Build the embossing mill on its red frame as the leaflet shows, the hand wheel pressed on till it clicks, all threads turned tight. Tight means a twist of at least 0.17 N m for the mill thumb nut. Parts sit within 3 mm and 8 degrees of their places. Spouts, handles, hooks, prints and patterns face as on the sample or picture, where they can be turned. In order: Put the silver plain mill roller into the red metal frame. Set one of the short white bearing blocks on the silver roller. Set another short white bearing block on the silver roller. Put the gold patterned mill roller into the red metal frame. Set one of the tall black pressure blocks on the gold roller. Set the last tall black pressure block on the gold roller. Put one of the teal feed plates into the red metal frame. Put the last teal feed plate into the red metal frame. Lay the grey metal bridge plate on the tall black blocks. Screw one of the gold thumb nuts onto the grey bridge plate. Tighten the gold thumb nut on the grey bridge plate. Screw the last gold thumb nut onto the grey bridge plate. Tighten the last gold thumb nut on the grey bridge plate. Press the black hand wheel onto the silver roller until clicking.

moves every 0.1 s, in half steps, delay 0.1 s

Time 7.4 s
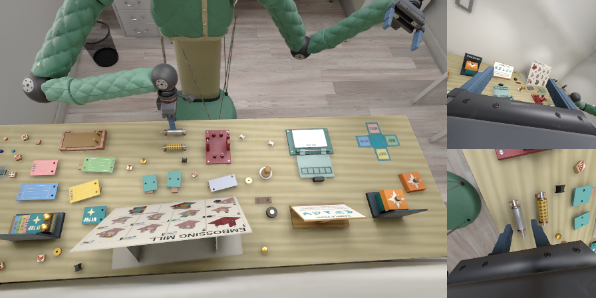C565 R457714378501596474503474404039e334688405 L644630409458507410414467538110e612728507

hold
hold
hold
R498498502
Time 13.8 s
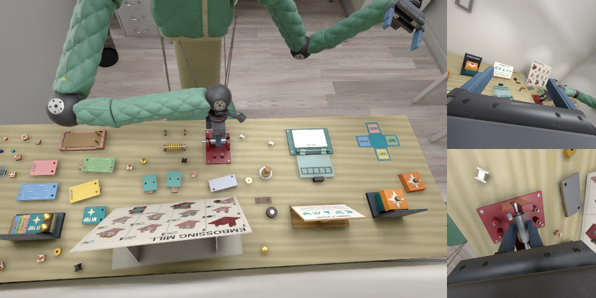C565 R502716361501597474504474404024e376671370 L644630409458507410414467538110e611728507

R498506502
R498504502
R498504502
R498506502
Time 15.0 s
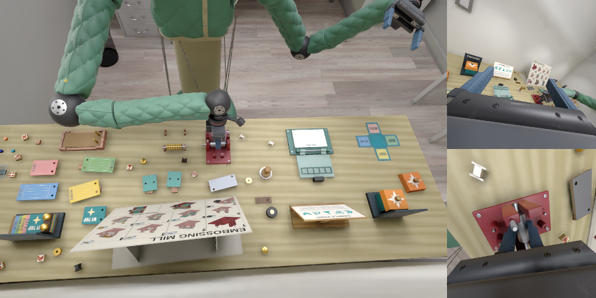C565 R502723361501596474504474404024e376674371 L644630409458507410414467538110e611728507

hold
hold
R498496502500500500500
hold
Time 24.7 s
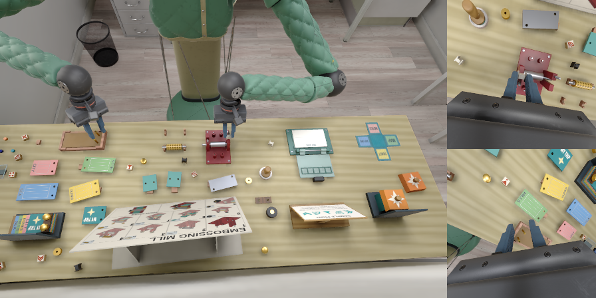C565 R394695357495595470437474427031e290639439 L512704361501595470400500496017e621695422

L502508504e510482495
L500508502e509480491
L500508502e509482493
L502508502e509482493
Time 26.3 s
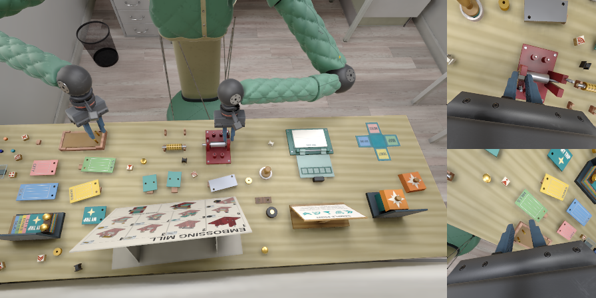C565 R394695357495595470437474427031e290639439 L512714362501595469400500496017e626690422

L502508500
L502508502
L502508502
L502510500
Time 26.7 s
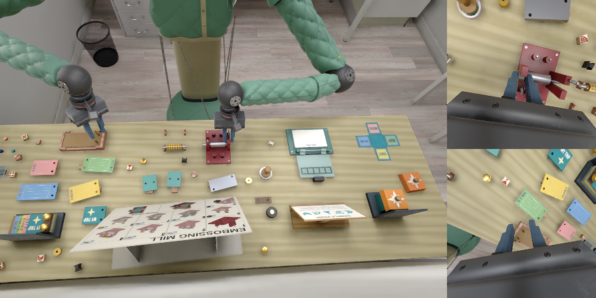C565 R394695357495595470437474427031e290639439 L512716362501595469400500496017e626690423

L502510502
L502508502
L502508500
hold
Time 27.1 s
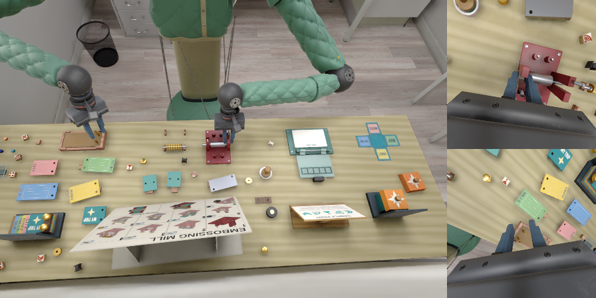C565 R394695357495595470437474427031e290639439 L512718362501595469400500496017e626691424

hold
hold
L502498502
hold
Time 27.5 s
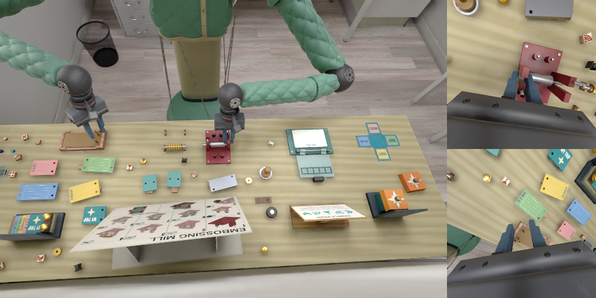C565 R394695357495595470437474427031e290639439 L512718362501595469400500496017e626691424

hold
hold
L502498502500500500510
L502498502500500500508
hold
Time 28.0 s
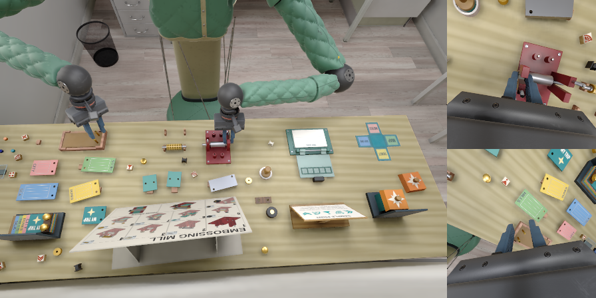C565 R394695357495595470437474427031e290639439 L512718362501595469400500496017e626691424

hold
hold
hold
hold
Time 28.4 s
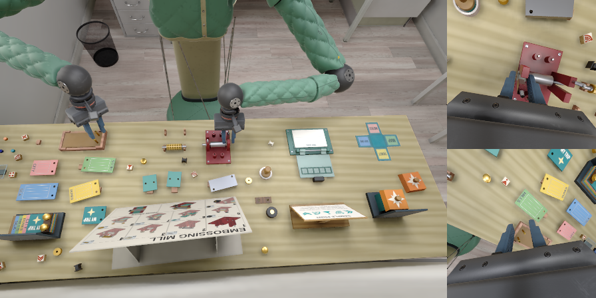C565 R394695357495595470437474427031e290639439 L512718362501595469400500496025e626691424

hold
hold
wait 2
L502480500500500500507
L502458502
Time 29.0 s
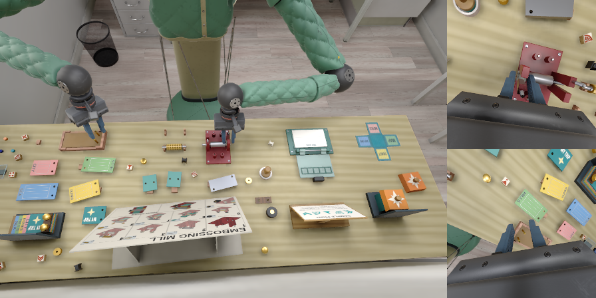C565 R394695357495595470437474427031e290639439 L512718362501595469400500496025e626691424

L502428504500502500500
L510410505500508500500
L540424507500522500500
L573454513502536500500
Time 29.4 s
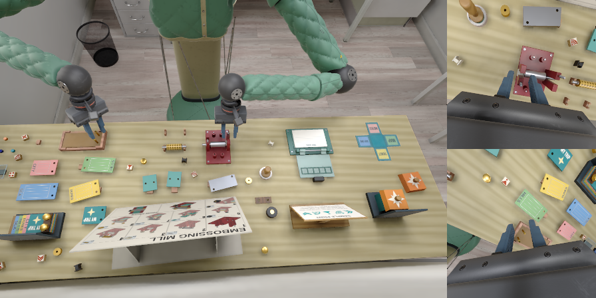C565 R394695357496595470437474427031e290639439 L513704362501595469400500499032e626686420

L599492515502538500500
L609520514500534502500
L615534512500532502500
L611536512500530500500
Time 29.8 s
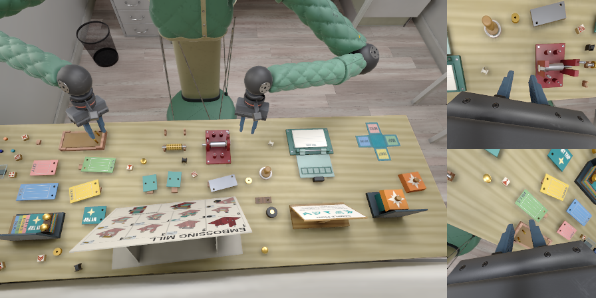C565 R394694357495595470437474427031e290639439 L529700364494595471402500522032e646672437

L602538509498528500500
L594538507498524500500
L558538504498514500500
L524538500500506500500
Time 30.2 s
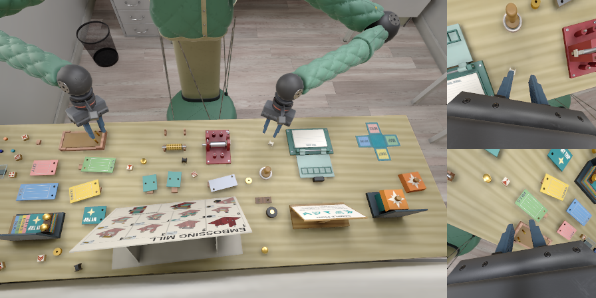C565 R394694357495595470437474427031e290639439 L552709366487595472410500543032e661656460

L504524498500502500500e498504496
hold
hold
hold
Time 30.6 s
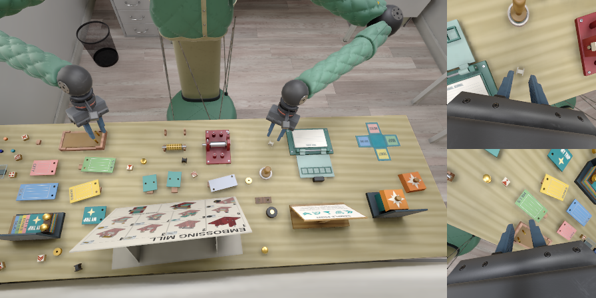C565 R395694357495595470437474427031e290639439 L558716366485595473412500547032e662655462

hold
hold
L498498502
hold
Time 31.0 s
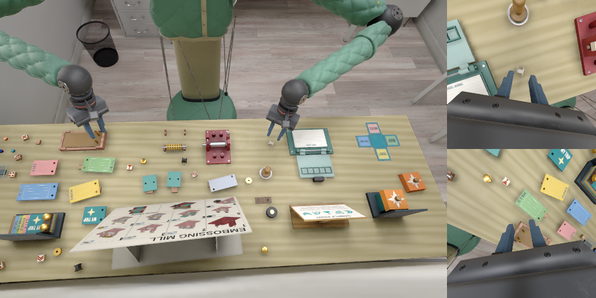C565 R395694357495595470437474427031e290639439 L558716366485595473412500547032e662655462

L498496502
hold
hold
hold
L502504500
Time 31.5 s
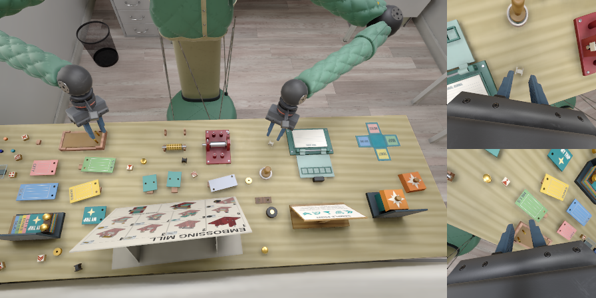C565 R395694357495595470437474427031e290639439 L557715366486595473412500547032e662655462

L502512500
L502522498500502500500
L502528496
L500530496
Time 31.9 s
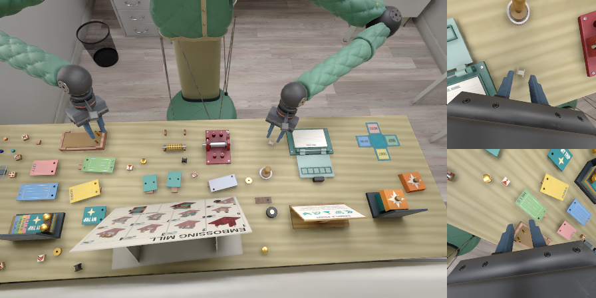C565 R394694357495595470437474427031e290639439 L558718366485595473412500548032e662656462

L498530498
L498524498
L500514500500500500500
L500506500
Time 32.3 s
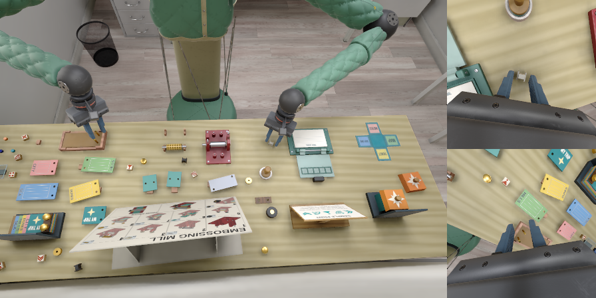C565 R395694357495595470437474427031e290639439 L558725364485595473412500548032e661659462

hold
hold
hold
L500496502500500500476
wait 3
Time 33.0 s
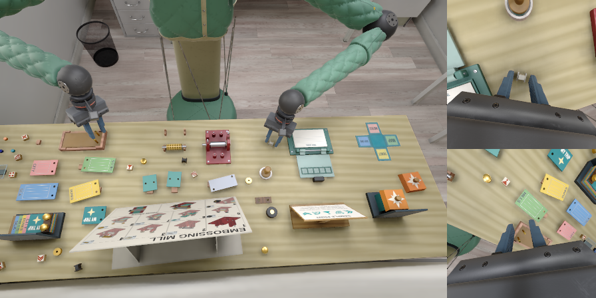C565 R394694357495595470437474427031e290639439 L558726364485595473412500548032e660660461

hold
hold
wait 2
L500478502
L494454502500498500500
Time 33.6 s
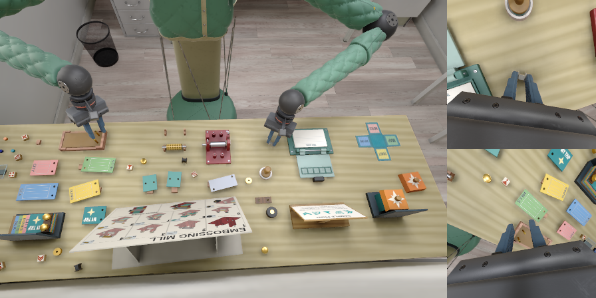C565 R395694357495595470437474427031e290639439 L558726364485595473412500548017e660660461

L468430500500490500500
L438418498502480500500
L414414494502474500500
L402422493500472498500
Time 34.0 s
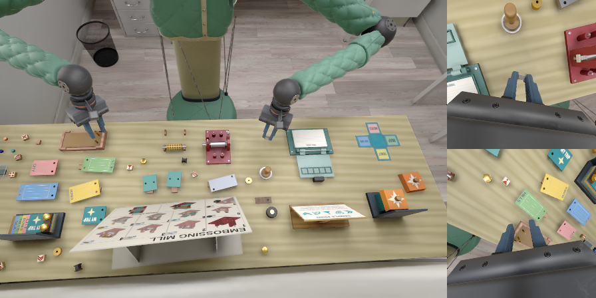C565 R394694357495595470437474427031e290639439 L548710364488595472408499539017e658661455

L390436496500470498500e419564378
L382452497500470500500e403564373
L374468499500472500500
L376482501500476500500
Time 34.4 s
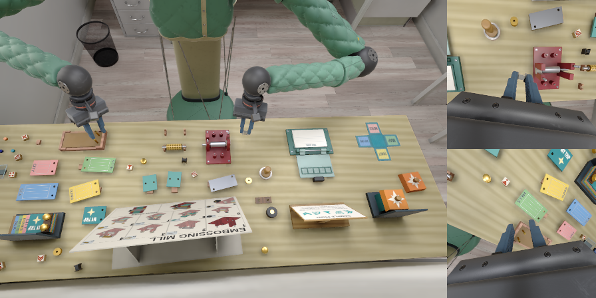C565 R394695357495595470437474427031e290639439 L524698362495595471401500517017e641675430

L378490501498476500500e381546393
L384496502498478502500e402494391
L410506501498484502500e437456407
L442516502500490502500e463452435
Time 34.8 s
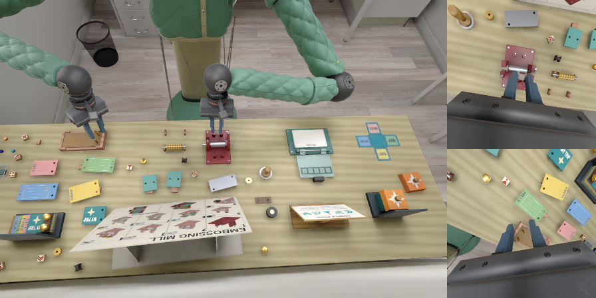C565 R394695357495595470437474427031e290639439 L498697362500595469400500500017e617682406

L472526502500494502500e482478471
L494532502
L502522502
hold
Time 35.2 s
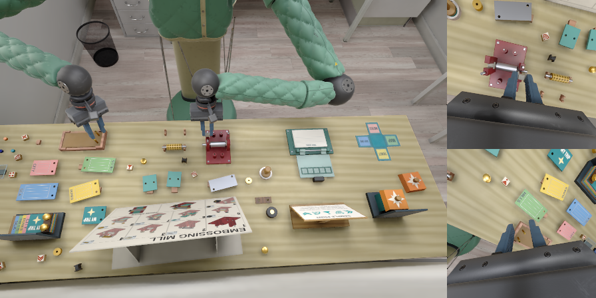C565 R394694357495595470437474427031e290639439 L492703362501595469400500496017e613677398

hold
hold
L500500500
L500502498
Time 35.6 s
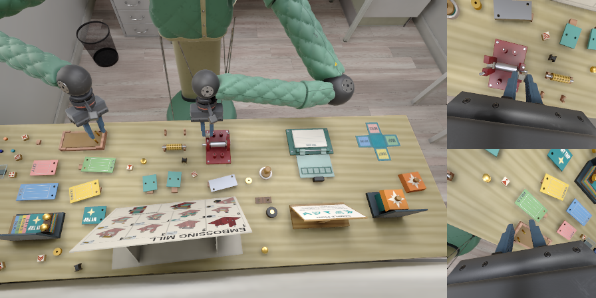C565 R394695357496595470437474427031e290639439 L492704362501595469400500496017e613677399

L502504496500500498500
L502506496
L502508498
L502508502
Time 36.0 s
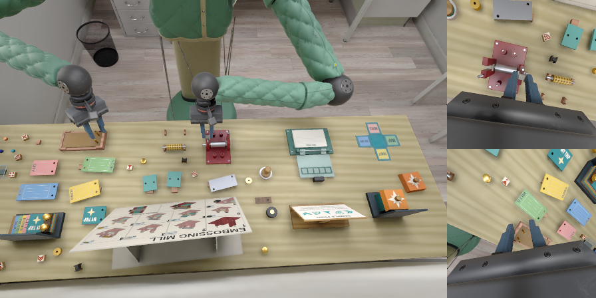C565 R394695357495595470437474427031e290639439 L492705361502595469400501496017e612678398

L502508502
L502508502
L502508502
L502508502
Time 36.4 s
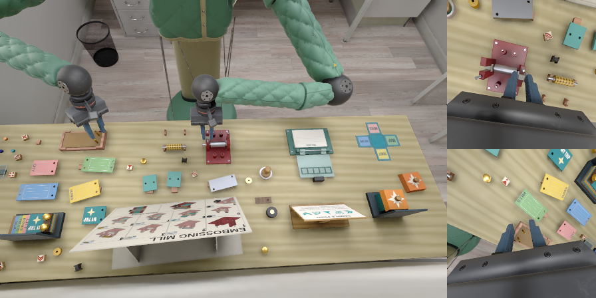C565 R394695357495595470437474427031e290639439 L492708361502595469400501496017e612679399

L502508502
L502508502
L502506502
L502508502
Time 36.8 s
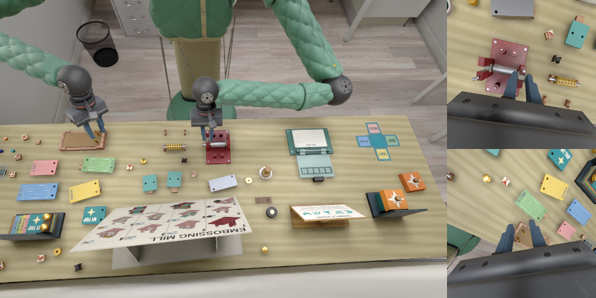C565 R394695357495595470437474427031e290639439 L492710361502595469400501496017e613680400

L502508502
L502508502
L502508502
L502508502
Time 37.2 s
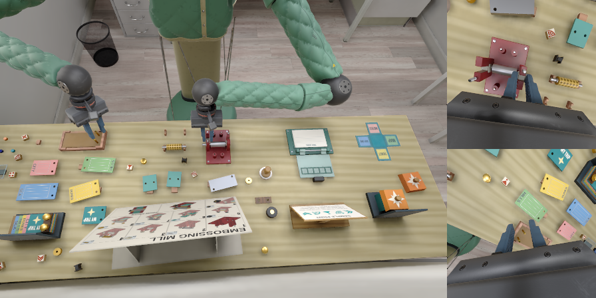C565 R394695357495595470437474427031e290639439 L492712361502595469400501496017e613681401

L502508502
L502508502
L500508502
L500508502
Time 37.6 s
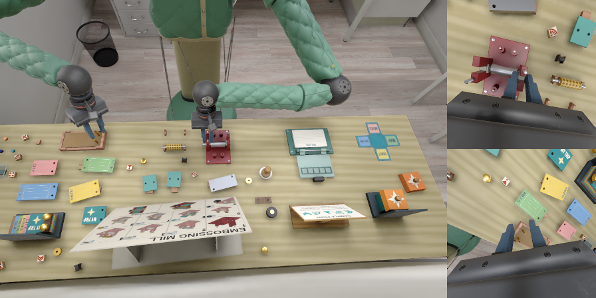C565 R394695357495595470437474427031e290639439 L492715361502595469400501496017e613681401

L502508502
L502508502
L502508502
L502508502
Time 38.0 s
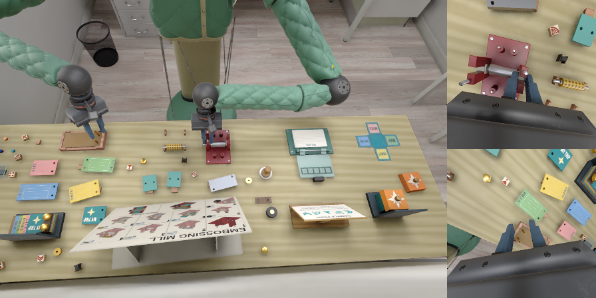C565 R394695357495595470437474427031e290639439 L492717361502595469400501496017e613682402

L502506502
L502504502
hold
hold
hold
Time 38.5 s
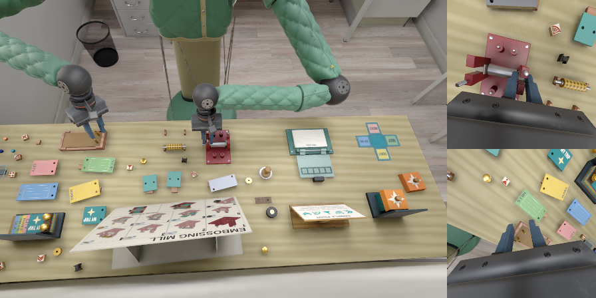C565 R394695357495595470437474427031e290639439 L492718361502595469400500496017e613683403

L502498502
hold
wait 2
L502498502500500500510
L502498502500500500508
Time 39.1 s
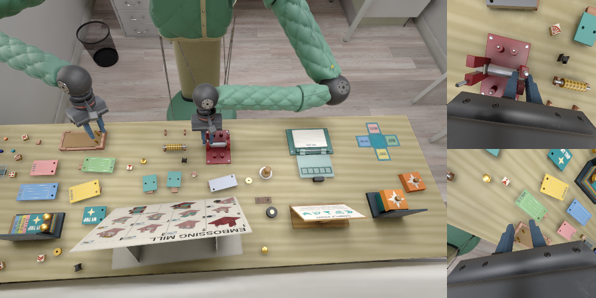C565 R394695357495595470437474427031e290639439 L492718361502595469400501496017e613683403

hold
hold
hold
hold
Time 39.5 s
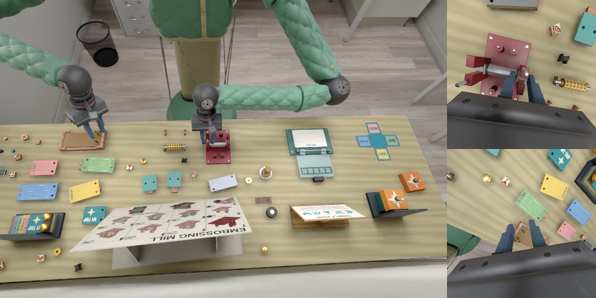C565 R394695357495595470437474427031e290639439 L492718361502595469400501496025e613683403

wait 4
L504498502
hold
hold
hold
R520502503500494502509 L502480502
R542506505500486502500 L504458502
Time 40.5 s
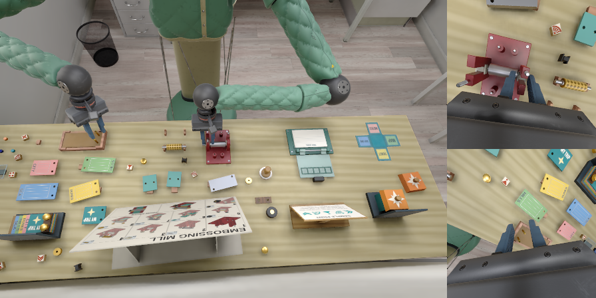C565 R394695357495595470437474427031e290639439 L492718361502595469400501496025e613683403

R568512505502478504500 L510430503500498500500
R590518509504472506500 L524414502500496500500
R604524510503468508500 L560430504500494500500
R610524510501466508500e569548407 L596454507500490500500
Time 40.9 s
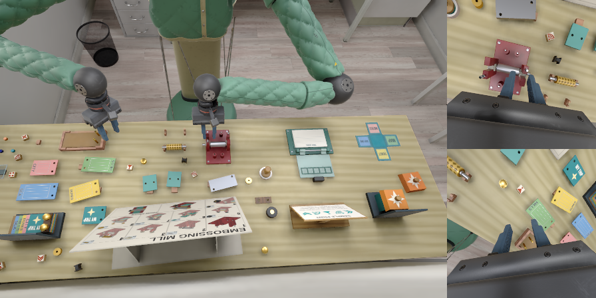C565 R408698358497596471450474418040e296646428 L494705361502595469400501495025e614678400

R616522510501464508500e575546405 L616472510500490500500
R614522510501464508500e581544410 L620484511500490500500
R614526510501464508500e587544412 L620488509500492500500
R610524510502464506500 L616488506500492500500
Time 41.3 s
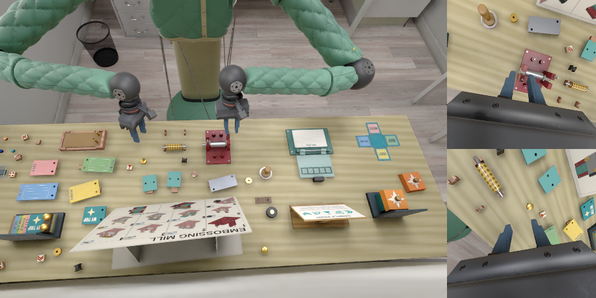C565 R429703359498596472472473408040e312656408 L514698362504595470401501489025e634669414

R606526510502466506500 L620490505500492498500e583446594
R592526507502470506500 L620490505500492498500e575438594
R558532502502480504500 L620490507500492500500
R522532500 L616490506500492500500
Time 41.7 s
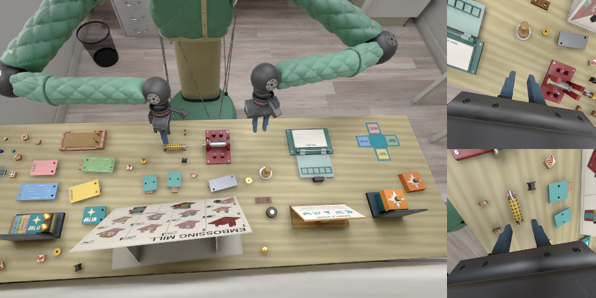C565 R455710361500596473501473404040e330664392 L544696363506595470402501482025e652656435

R502522500 L610488506500492498500
L598488507500494498500
L576492503500496500500
L552494502500496500500
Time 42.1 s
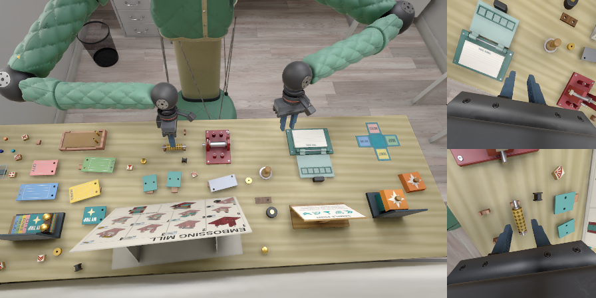C565 R458715360500596474504474404040e333666391 L566695364508595471403501477025e664643457

L524496502
hold
L498496502
L498496502
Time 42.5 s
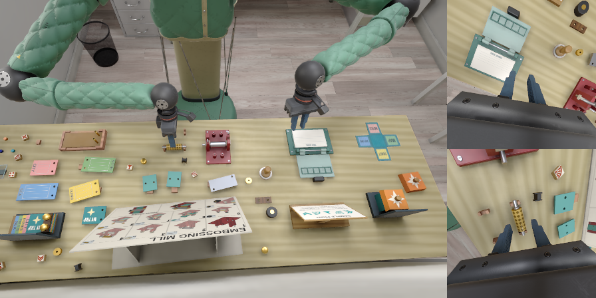C565 R458715360501596474504474404040e333666391 L576694364509595471403501475025e666639463

hold
hold
R496498504
R494498504 L494496502
hold
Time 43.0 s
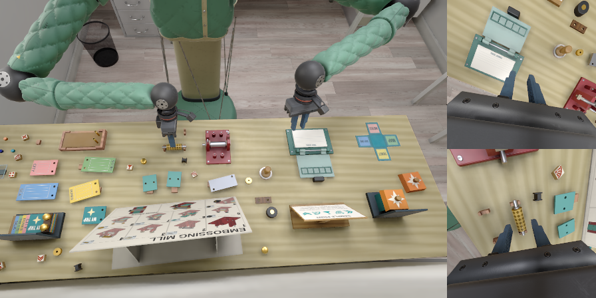C565 R458715360501596474504474404040e333666391 L576694364509595471403501475025e666639463

hold
hold
R500504500
R500510498500498498500
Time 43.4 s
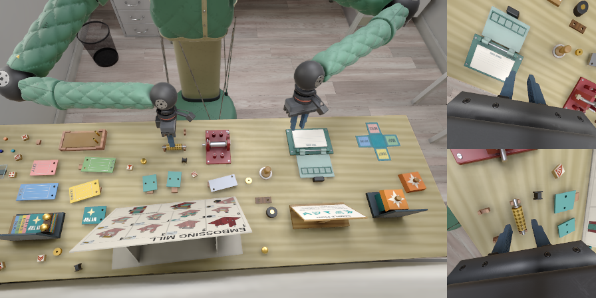C565 R457715360501596474504474404040e332666392 L575694364509595471403501475025e666639463

R498520498500496498500 L498498502
R498530496500496500500
R498532494498496500500
R500532496
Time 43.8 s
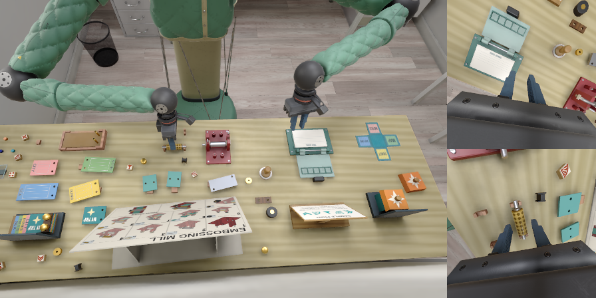C565 R458721359502597474506474404040e332668393 L575694364509595471403501475025e666639462

R498526498
R498516500
hold
hold
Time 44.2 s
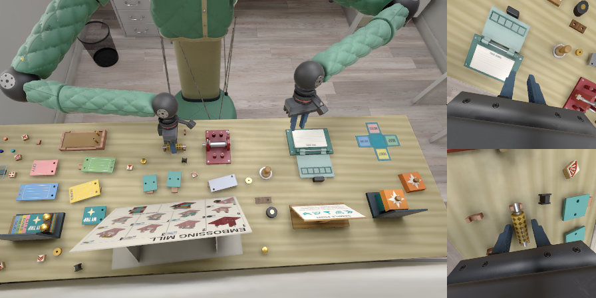C565 R458726358502596473507473404040e332670394 L575694364509595471403501475025e666639462

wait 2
R500498502500500500473
hold
R498498502
hold
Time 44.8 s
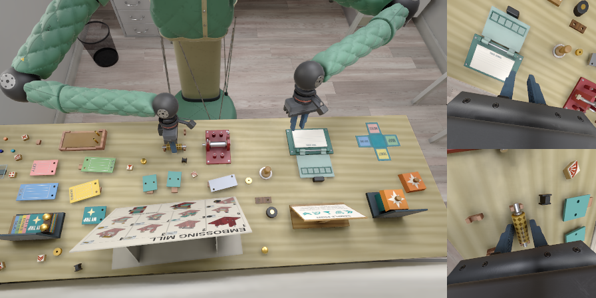C565 R458726359502596473507473404034e332671394 L575694364509595471403501475025e666639462

hold
hold
R498478500
R504456500
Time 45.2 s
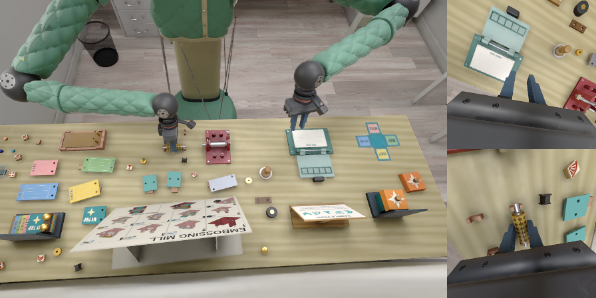C565 R458726359502596473506473404024e332671394 L575694364509595471403501475025e666639462

R528432506
R555418514500500500500
R577412516500502500500e579482434
R591414517
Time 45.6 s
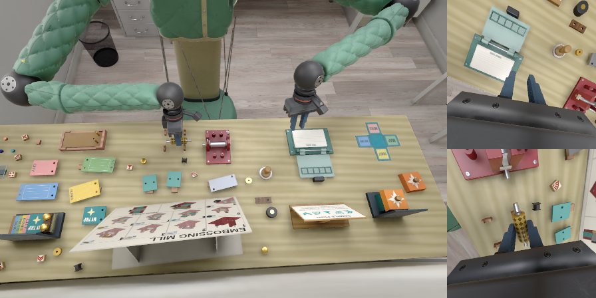C565 R466711360502596473507473404024e338668388 L575694364509595471403501475025e666639463

R597420515
R601432513500502500500e613484432
R600464503e609462436
R600494497500502500500e604470445
